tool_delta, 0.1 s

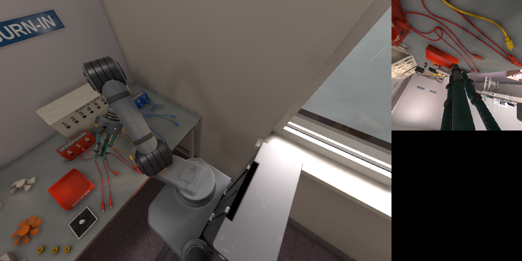R -464 621 288, -40 66 -64, 60 71 37, 24. Base. Camera 728, 0 82 58, 100 0 0

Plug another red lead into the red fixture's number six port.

R475512496491479475500
